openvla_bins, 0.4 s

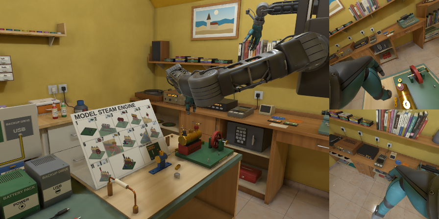R 535 -419 1493, -49 85 19, 59 16 79, 96, tips 15 -12 123, 21 106 124, 4 106 125, -13 107 122. L 137 7 1171, 10 98 14, -53 17 -83, 30, tips 15 -16 124, 15 -78 125, 6 -43 74, -10 -40 66. Base. Camera 503, 1 -97 -24

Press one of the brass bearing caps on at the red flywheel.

128 128 128 128 128 128 255 128 128 128 128 128 128 128 128 128 128 128 128 110 144 138 126 182 135 80 128 128 128 128 128 128 128 128 128 128 128 128 128 128 128
